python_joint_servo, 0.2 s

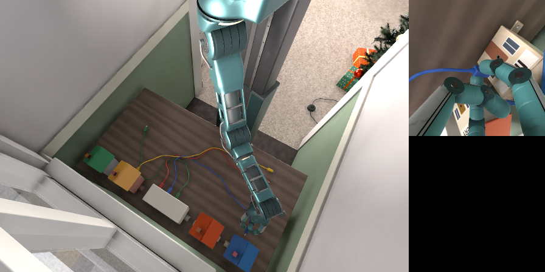R joints -66 22 69 7 -96 54, 305 398 69, 50 11 -86, 84 18 51, 21, tips 0 29 106, 11 6 154, -12 7 154. Torso joints 753. Base. Camera 463 308 1083, -29 -29 -91, -70 72 -1
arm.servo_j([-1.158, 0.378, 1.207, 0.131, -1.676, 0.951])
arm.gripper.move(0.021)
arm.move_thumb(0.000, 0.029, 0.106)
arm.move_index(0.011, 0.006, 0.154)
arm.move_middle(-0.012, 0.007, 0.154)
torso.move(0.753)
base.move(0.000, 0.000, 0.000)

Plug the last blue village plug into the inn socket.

arm.servo_j([-1.152, 0.438, 1.065, 0.147, -1.606, 0.961])
arm.gripper.move(0.006)
arm.move_index(-0.002, -0.001, 0.147)
arm.move_middle(0.001, -0.001, 0.146)
